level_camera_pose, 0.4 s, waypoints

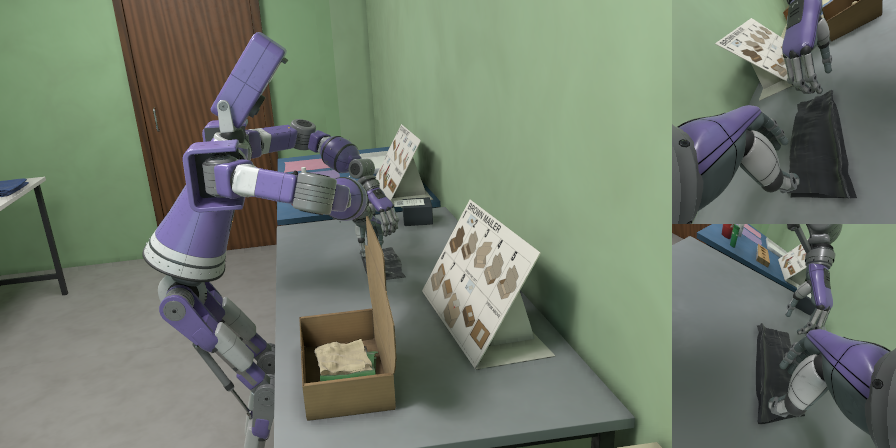R 37 688 1729, 1 100 1, 39 -2 92, 47, tips 15 16 124, 21 78 126, 4 78 125, -13 79 122. L 90 688 1900, 1 100 -1, -54 2 84, 48, tips 15 -15 124, 21 -78 126, 4 -78 126, -13 -79 122. Base. Camera 779, -3 33 95, 100 9 0
R509672682501600501539498592047t500500500i500500500m500500500r500500500 L522672725501600499446502584048t500500500i500500500m500500500r500500500 B500500500

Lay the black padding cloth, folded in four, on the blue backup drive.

R509675696500600501498499600047 L528676709501600499485501599048i500499500
